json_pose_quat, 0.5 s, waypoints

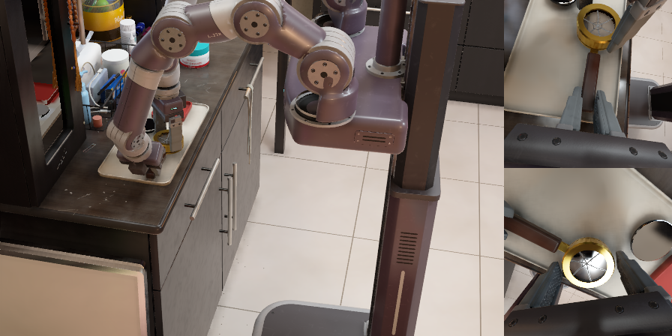R 449 -66 34, 0 -1 -100, 61 -80 1, 83. L 459 62 27, -5 -58 -81, -100 7 1, 21. Base. Camera -7 1621 1164, 12 -81 -58, -99 -16 2
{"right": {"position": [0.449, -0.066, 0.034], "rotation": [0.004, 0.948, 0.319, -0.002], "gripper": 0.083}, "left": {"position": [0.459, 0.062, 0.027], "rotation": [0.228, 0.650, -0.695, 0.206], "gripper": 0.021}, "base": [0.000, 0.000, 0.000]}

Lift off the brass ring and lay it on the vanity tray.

{"right": {"position": [0.449, -0.067, 0.034], "rotation": [0.003, 0.947, 0.321, -0.003], "gripper": 0.065}, "left": {"rotation": [0.228, 0.650, -0.695, 0.205], "gripper": 0.000}}
